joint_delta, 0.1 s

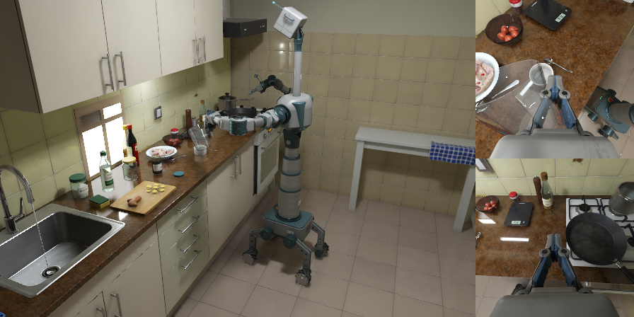R joints 49 65 -19 128 -120 77 35, 521 -309 1193, 83 18 -53, 20 -98 -1, 0. L joints -46 98 45 118 -73 38 -23, 489 304 1069, 53 -53 -66, -74 -67 -5, 0. Torso joints 383. Base. Camera -918 2245 1892, 48 -79 -40, -86 -52 0

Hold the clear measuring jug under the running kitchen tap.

R500500500500500500500501 L483489487481516488450500
